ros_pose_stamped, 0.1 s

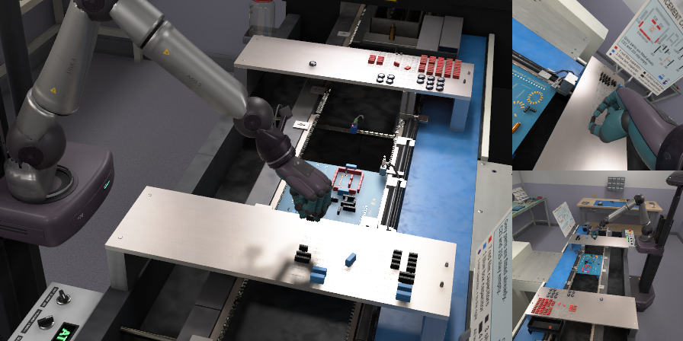R 616 65 299, 3 0 -100, 99 -10 3, 5, tips 15 32 124, 16 60 125, 7 44 66, -10 42 59, -22 41 54. Base. Camera 826 -1076 1196, -22 79 -57, 96 28 1
pose: {position: {x: 0.6162, y: 0.0650, z: 0.2986}, orientation: {x: 0.743, y: 0.669, z: 0.010, w: 0.011}}
gripper: {position: 0.0049}
thumb: {thumb_x: 0.0152, thumb_y: 0.0321, thumb_z: 0.1242}
index: {index_x: 0.0157, index_y: 0.0603, index_z: 0.1251}
middle: {middle_x: 0.0069, middle_y: 0.0438, middle_z: 0.0665}
ring: {ring_x: -0.0099, ring_y: 0.0417, ring_z: 0.0592}
little: {little_x: -0.0215, little_y: 0.0405, little_z: 0.0539}
base: {forward: 0.0000, left: 0.0000, turn_left: 0.000}

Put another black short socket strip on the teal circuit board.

pose: {position: {x: 0.6175, y: 0.1266, z: 0.3017}, orientation: {x: 0.743, y: 0.670, z: 0.009, w: 0.011}}
gripper: {position: 0.0000}
thumb: {thumb_x: 0.0154, thumb_y: 0.0381, thumb_z: 0.1230}
index: {index_x: 0.0163, index_y: 0.0553, index_z: 0.1240}
middle: {middle_x: 0.0068, middle_y: 0.0437, middle_z: 0.0661}
ring: {ring_x: -0.0100, ring_y: 0.0419, ring_z: 0.0586}
little: {little_x: -0.0213, little_y: 0.0407, little_z: 0.0538}
